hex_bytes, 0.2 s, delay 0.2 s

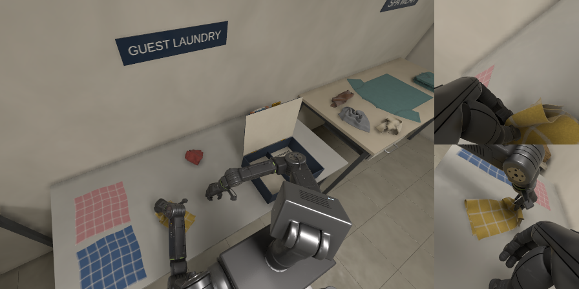R 34 953 430, 11 99 0, -99 11 -4, 24, tips 13 21 105, 17 58 105, 4 57 106, -11 58 102, -23 59 91. L -243 1066 423, -14 99 9, 82 17 -55, 0, tips 12 -30 106, 17 -42 105, 3 -43 107, -10 -38 103, -23 -40 92. Base. Camera 1116, 4 77 64, 100 -5 0

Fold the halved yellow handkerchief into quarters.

800800800800800800B3E8008008008008008008008008008008008008008008008048DA78B90F7FA7D7FFF800800800800800800800800800800800800800800800800800800
